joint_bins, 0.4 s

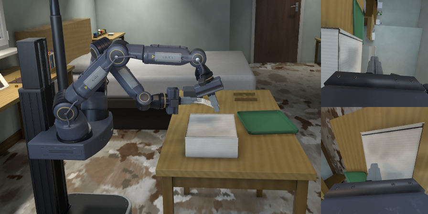R joints -14 50 -17 47 -8 65 -86, 702 -201 171, 34 0 -94, -94 0 -34, 0. L joints -66 69 -33 85 84 -56 -132, 604 -89 172, 96 27 -7, 7 0 100, 0. Torso joints 380. Base. Camera 693 -1693 643, -14 94 -30, 99 14 -4

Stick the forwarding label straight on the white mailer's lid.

128 128 128 128 128 128 128 0 141 162 146 63 151 116 91 0 128 128 128 128
